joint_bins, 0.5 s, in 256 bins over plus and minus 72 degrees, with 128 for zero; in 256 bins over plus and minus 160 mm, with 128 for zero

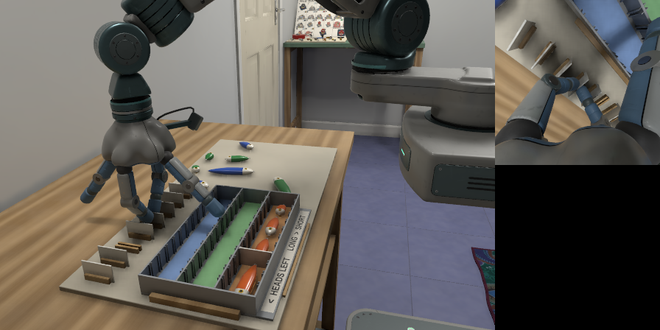R joints 11 -51 49 79 -2 53 -47, 572 275 39, -3 0 -100, 1 100 0, 0, tips 0 -9 157, 121 0 141, 0 10 157, -121 0 141. Torso joints 572. Base. Camera 235 796 370, 28 -88 -39, -96 -29 -4

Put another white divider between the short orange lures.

128 128 123 128 128 133 128 0 128 128 128 128 128 128 128 128 128 128 128 128 128 128 128 128
